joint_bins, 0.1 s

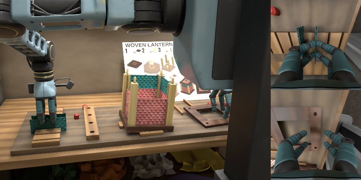R joints 103 34 -129 123 -101 58 79, 350 -113 69, 2 0 -100, -98 -19 -2, 46, tips 19 -31 131, 19 31 131, -19 31 131, -19 -31 131. L joints 76 93 -100 102 86 -67 13, 362 494 68, 0 0 -100, -100 -6 0, 0, tips 18 7 130, 19 -7 130, -19 -8 131, -19 6 131. Torso joints 732. Base. Camera -502 333 414, 95 -14 -28, -15 -99 0

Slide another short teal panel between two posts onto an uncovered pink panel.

128 128 128 128 128 128 128 104 128 128 128 128 128 128 128 128 128 128 128 128 131 132 133 138 128 119 133 0 128 128 128 128 128 128 128 128 128 128 128 128 128 128 128 128
